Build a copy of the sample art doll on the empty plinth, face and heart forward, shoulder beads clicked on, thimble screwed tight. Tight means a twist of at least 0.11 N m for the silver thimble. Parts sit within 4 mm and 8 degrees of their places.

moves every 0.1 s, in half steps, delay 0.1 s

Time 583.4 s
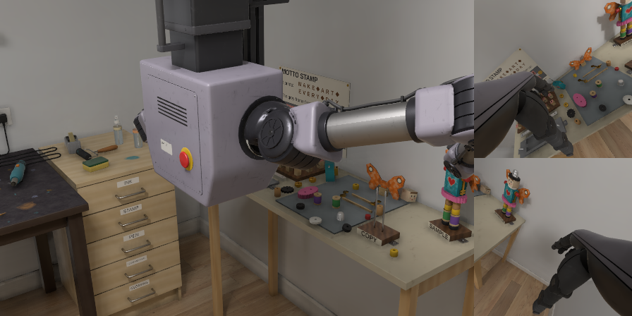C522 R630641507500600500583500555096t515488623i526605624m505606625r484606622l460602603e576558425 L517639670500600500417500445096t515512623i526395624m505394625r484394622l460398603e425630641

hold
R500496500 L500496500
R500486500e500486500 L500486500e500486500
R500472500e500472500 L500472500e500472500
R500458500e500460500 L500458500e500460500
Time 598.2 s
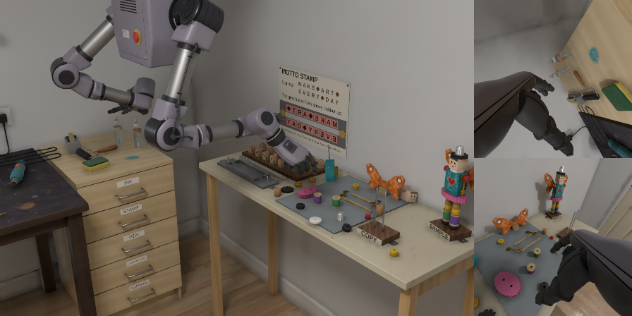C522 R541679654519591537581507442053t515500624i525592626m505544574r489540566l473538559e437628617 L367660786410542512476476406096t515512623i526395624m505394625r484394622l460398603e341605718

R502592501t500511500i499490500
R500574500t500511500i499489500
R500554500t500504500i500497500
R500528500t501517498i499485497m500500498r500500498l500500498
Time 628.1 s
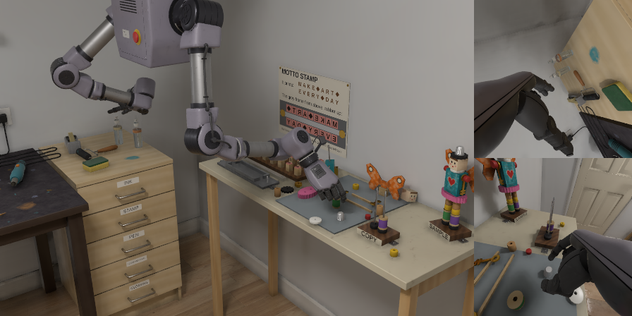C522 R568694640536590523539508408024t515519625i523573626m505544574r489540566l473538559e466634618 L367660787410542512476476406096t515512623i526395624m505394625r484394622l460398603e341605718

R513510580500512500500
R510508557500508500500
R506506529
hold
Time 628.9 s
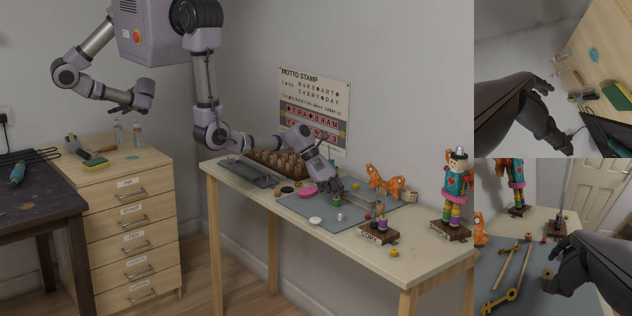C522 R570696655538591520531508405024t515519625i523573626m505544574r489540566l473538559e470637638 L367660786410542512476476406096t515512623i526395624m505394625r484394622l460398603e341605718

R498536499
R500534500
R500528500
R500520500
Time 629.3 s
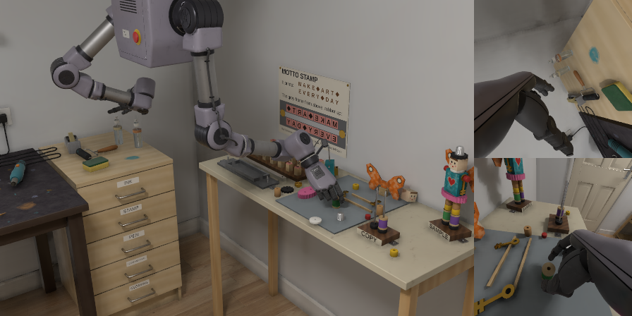C522 R570704655537591520531508405024t515519625i523573626m505544574r489540566l473538559e471637639 L367660787410542512476476406096t515512623i526395624m505394625r484394622l460398603e341605718

R500510500
hold
R500500500
hold
Rt500502500i500498500
Rt500506500i499495500
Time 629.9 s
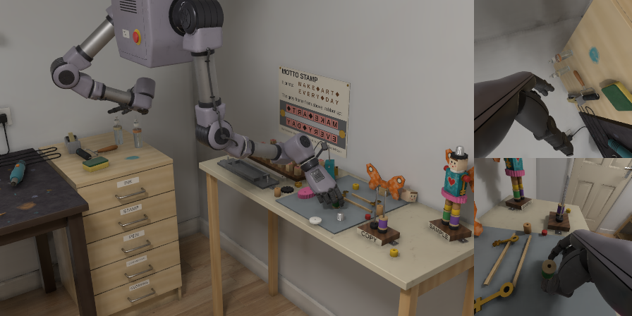C522 R570706655537591520531508405024t515519625i523573626m505544574r489540566l473538559e472637640 L367660786410542512476476406096t515512623i526395624m505394625r484394622l460398603e341605718

hold
Rt500505500i500495500
Rt500505500i500495500
Rt500504500i500494500
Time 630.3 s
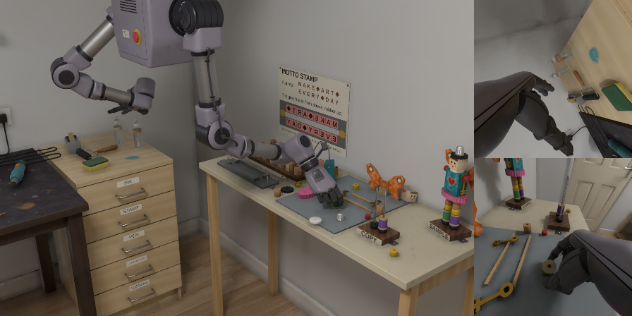C522 R570706655537591520531508405015t515526625i522567626m505544574r489540566l473538559e472637640 L367660786410542512476476406096t515512623i526395624m505394625r484394622l460398603e341605718

Rt500505500i500494500
Rt501503499i500496499
Rt501508498i499493497m500500498r500500498l500500499
Rt501512497i499489496m500500497r500500497l500500497
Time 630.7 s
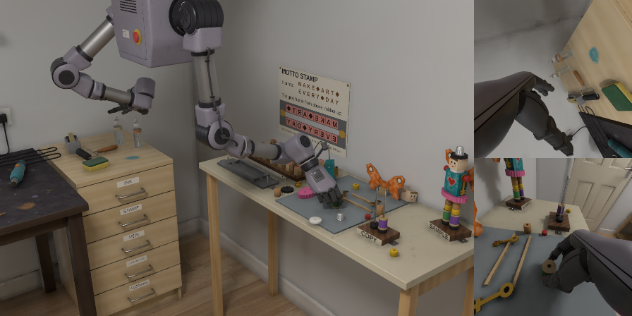C522 R570705655537591520531508405012t515527625i522565626m505544574r489540566l473538559e472637640 L367660786410542512476476406096t515512623i526395624m505394625r484394622l460398603e341605718

R501496498500502500500t501512497m500500497
R503474495502504501500t502512497i499489497m500500497r500500497l500500498
R508450486502510501500m500500497r500500497l500500498
R518430466500520500500i499488496m500500497l500500498
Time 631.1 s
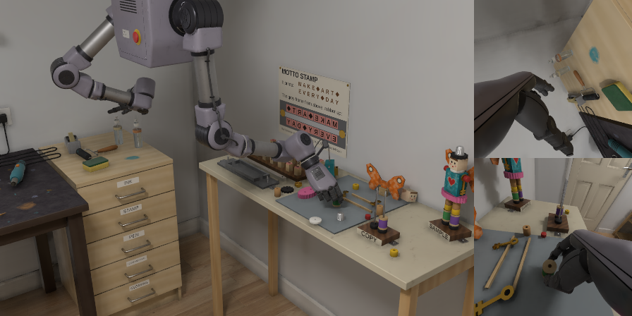C522 R571702654538591520529509405010t514529624i522564626m505544570r489540562l473538556e472637639 L367660787410542512476476406096t515512623i526395624m505394625r484394622l460398603e341605718

R526420448500530500500m500500497r500500497l500500498
R531418439500534500500
R533420440499538502500t503511497m500500497r500501497l500501498
R531424444499540502500
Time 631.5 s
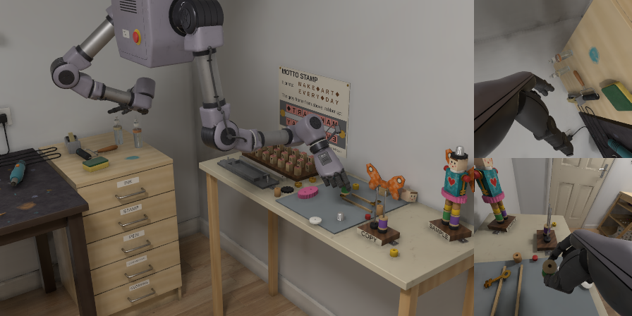C522 R576686643541590512509509401010t514528624i522564625m505544566r489540559l473538554e477636634 L367660786410542512476476406096t515512623i526395624m505394625r484394622l460398603e341605719

R531424444500540500500
R531426439500538500500m500501498r500501499l500501499
R534430434499538502500
R540452424499538502500
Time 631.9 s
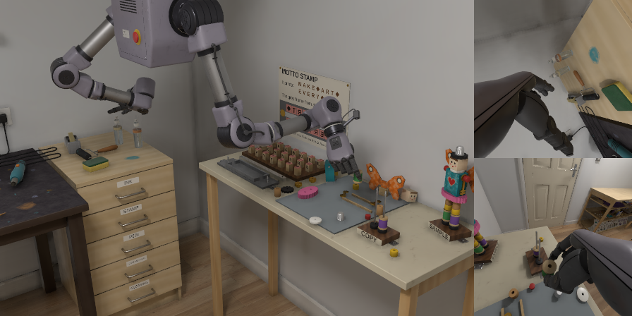C522 R582670630543590500481509402011t514528624i522564625m505545563r488542557l473539552e489633627 L367660786410542512476476406096t515512623i526395624m505394625r484394622l460398603e341605719

R545474415499534502500t503512497r500501499l500501499
R539494426499524502500
R528504445500516500500
R512508472
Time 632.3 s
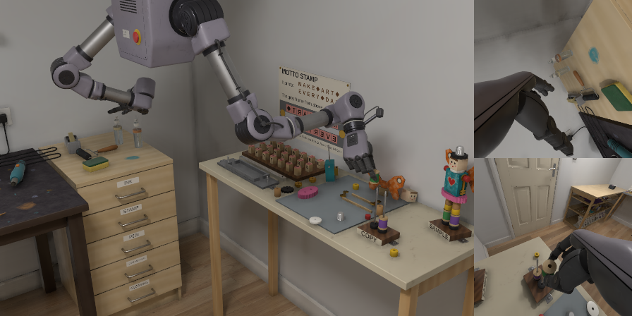C522 R590666614541591491461509408011t514528624i522564625m505545563r488543556l472540551e502627619 L367660786410542512476476406096t515512623i526395624m505394625r484394622l460398603e341605719

R503502490498502499500
hold
hold
hold
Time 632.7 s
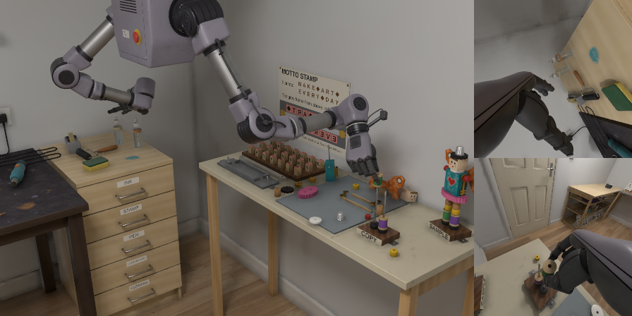C522 R591666612541591490459508409011t514528624i522564625m505545563r488543556l472540551e504626618 L367660787410542512476476406096t515512623i526395624m505394625r484394622l460398603e341605718

hold
R501502503
hold
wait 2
R500502500t504512497
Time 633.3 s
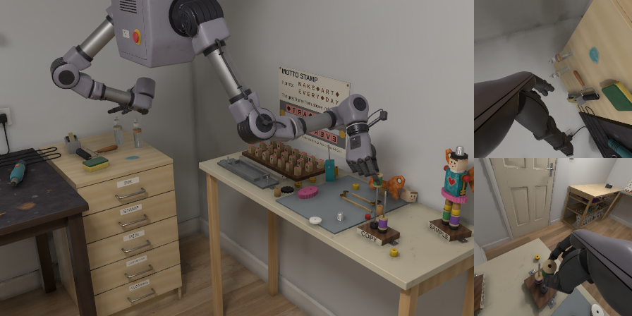C522 R591667612541591490459508409011t514528624i522564625m505545563r488543556l472540551e504626619 L367660786410542512476476406096t515512623i526395624m505394625r484394622l460398603e341605718

R501506498
R501514498499500502500
R500520500
R499534502
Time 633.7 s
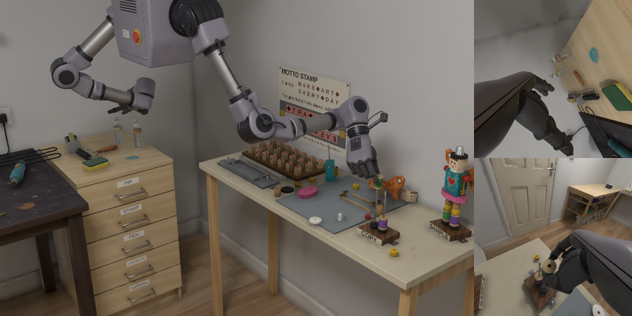C522 R591669612540591489459508409011t515528624i522564625m505545563r488543556l472540551e504626620 L367660786410542512476476406096t515512623i526395624m505394625r484394622l460398603e341605718

R500546500
R500562500
R500572500
R500578500
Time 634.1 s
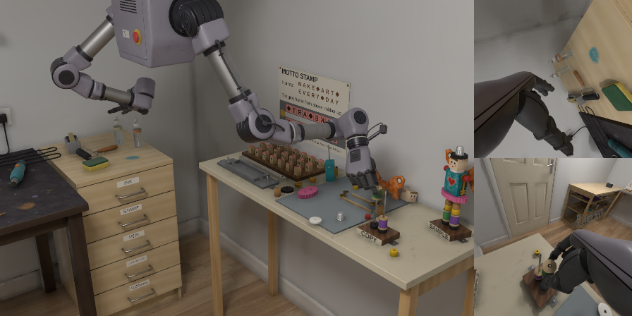C522 R592679612540591489459508409011t515528624i522564625m505545563r488543556l472540551e504627623 L367660786410542512476476406096t515512623i526395624m505394625r484394622l460398603e341605718

R500574500
R500566500
R500554500
R500538500
